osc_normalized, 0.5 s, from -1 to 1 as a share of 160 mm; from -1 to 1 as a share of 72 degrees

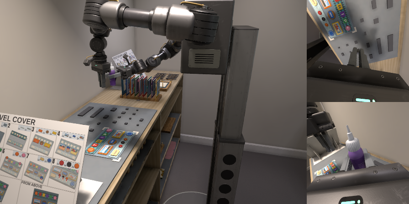R 554 -162 1113, 74 66 -14, 67 -74 0, 32. L 537 -11 1108, 0 0 -100, 79 -62 0, 8. Base. Camera 104 1049 1467, 14 -91 -38, -99 -15 0

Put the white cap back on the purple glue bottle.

[-0.005, 0.399, -0.354, -0.003, -0.001, 0.055, 1.00, 0.000, 0.000, 0.000, 0.000, 0.000, 0.000, 1.00, 0.000, 0.000, 0.000]
